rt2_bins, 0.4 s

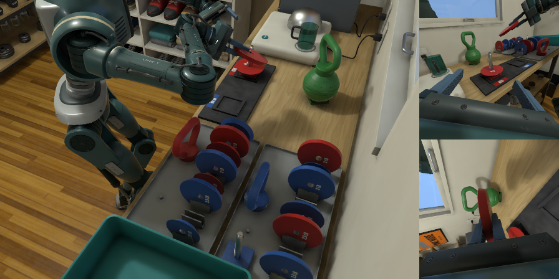R 513 -110 1079, 88 -10 -46, -48 -17 -86, 14. L 534 269 973, 34 -94 -10, -89 -29 -35, 110. Base. Camera 214 -1071 1712, 13 68 -72, 98 -19 0

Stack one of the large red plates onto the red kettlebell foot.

0 152 197 111 145 89 127 255 128 128 128 128 128 128 0 128 128 128
